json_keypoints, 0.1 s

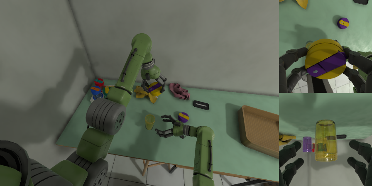R 512 -72 90, 31 85 -42, -94 34 -1, 89, tips 19 -52 147, 18 52 147, -18 52 147, -18 -53 147. L 587 -7 343, 2 -30 -95, -16 -94 30, 61, tips 19 38 146, 18 -40 146, -18 -37 146, -18 37 146. Base. Camera 113 10 804, 68 10 -73, 14 -99 0
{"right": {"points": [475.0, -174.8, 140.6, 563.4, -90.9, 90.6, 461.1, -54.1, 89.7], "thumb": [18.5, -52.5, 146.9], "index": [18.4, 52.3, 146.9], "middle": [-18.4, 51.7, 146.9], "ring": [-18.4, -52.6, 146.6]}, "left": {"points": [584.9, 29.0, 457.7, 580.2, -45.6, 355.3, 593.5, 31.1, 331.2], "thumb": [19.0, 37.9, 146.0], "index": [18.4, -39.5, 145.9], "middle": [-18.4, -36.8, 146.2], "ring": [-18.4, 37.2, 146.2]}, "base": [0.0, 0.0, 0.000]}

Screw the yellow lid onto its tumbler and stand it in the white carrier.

{"right": {"points": [472.7, -174.6, 134.3, 561.7, -91.5, 84.0, 459.5, -53.6, 83.9], "thumb": [18.5, -52.0, 146.9], "index": [18.4, 53.1, 146.7], "middle": [-18.4, 51.7, 146.8], "ring": [-18.4, -52.9, 146.9]}, "left": {"points": [584.7, 29.2, 457.9, 581.3, -38.5, 353.4, 592.3, 24.4, 333.7], "thumb": [17.9, 1.0, 133.3], "index": [20.4, 15.1, 121.9], "middle": [-16.4, 13.4, 124.3], "ring": [-16.4, -14.5, 123.2]}, "base": [0.0, -0.1, 0.000]}
